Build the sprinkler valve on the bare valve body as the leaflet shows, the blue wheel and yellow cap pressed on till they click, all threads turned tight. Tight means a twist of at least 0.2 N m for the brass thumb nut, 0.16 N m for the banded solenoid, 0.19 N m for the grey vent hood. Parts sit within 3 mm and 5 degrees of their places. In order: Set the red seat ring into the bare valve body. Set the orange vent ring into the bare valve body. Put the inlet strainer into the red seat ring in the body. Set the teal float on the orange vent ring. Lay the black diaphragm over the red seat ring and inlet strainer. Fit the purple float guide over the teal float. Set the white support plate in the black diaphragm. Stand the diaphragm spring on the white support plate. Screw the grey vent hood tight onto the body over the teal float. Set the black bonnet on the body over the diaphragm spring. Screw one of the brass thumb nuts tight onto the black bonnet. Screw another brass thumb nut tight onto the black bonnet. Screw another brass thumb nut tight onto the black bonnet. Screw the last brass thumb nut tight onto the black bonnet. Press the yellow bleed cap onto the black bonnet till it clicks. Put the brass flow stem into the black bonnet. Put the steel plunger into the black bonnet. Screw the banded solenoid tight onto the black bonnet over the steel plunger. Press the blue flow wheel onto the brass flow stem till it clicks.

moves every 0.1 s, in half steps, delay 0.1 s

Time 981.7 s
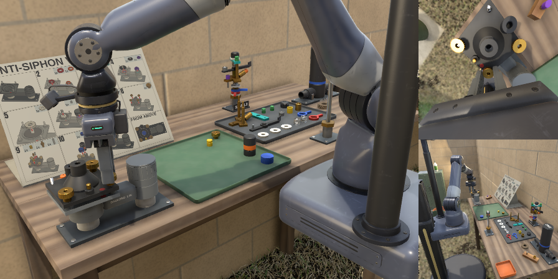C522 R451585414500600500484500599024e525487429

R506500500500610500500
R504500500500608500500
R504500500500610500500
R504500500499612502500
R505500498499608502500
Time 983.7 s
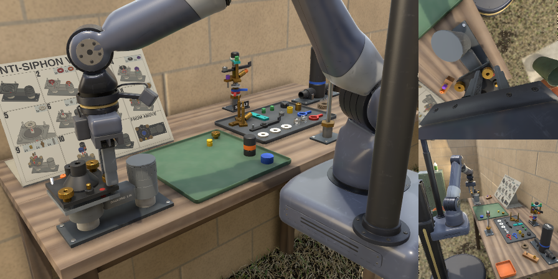C522 R451586414500600499540499409031e525487429

R502498501500454500500
R502498501502412501500
R502498501502394501500
R502498501500392500500
R502498501501390498500
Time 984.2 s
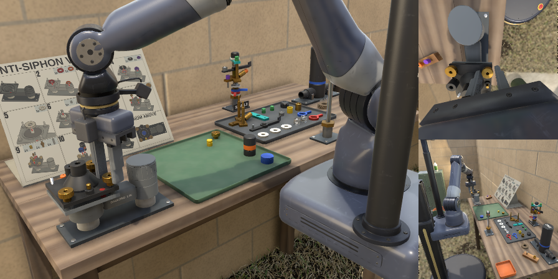C522 R451585414500600500582500443031e525487429

R502498501501390498500
R502500501500390500500
R501500503500390500500
R502498501500390500500
R502498501501390498500
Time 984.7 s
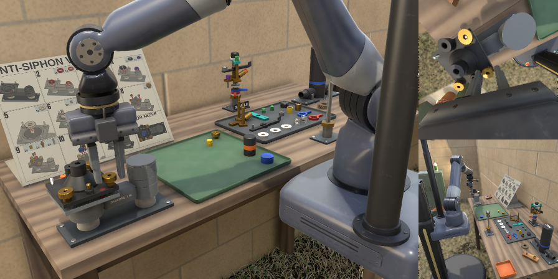C522 R451585414500600500586500551031e525487429

R502498501501390498500
R502498501500390500500
R502498501500390500500
R502498501500390500500
R502500501501390498500
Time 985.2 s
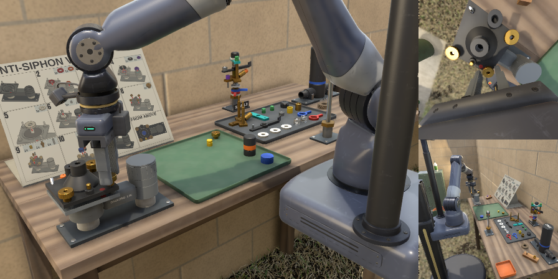C522 R451585414500600500498500600031e525487429

R502500501501390498500
R502498501500390500500
R502498501500392500500
R502498501500392500500
R502500501500390500500
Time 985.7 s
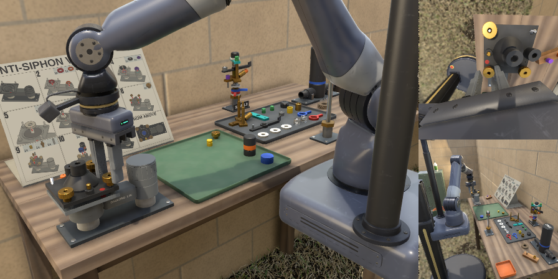C522 R451585414500600500418500557031e525487429

R502498501500390500500
R502498501500390500500
R502498501500390500500
R502500501502392501500
R502498501502390501500
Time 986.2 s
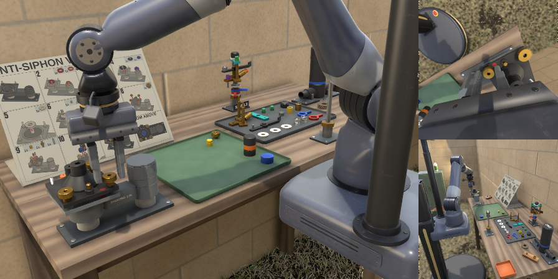C522 R451585414500600500414500449031e525487429

R502498501500390500500
R502498501501392498500
R502500501501398498500
R502500501500436500500
R502498501499478502500
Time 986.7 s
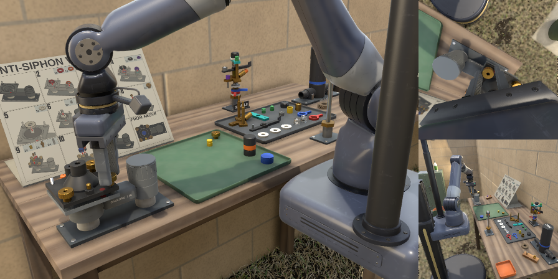C522 R451585414500600500494500400031e525487429

hold
R502498501500500500484
hold
hold
hold
